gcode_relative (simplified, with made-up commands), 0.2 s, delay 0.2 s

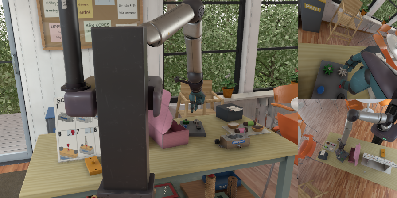R 578 -262 116, -4 9 -100, 95 -32 -7, 28, tips 14 25 124, 23 69 126, 6 69 125, -10 40 66, -22 39 60. Base. Camera -823 -139 589, 96 8 -28, 8 -100 -2

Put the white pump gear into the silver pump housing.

G91 G1 X8.2 Y-12.3 Z-6.8 A-1.4 B-0.4 C5.9 S28.4
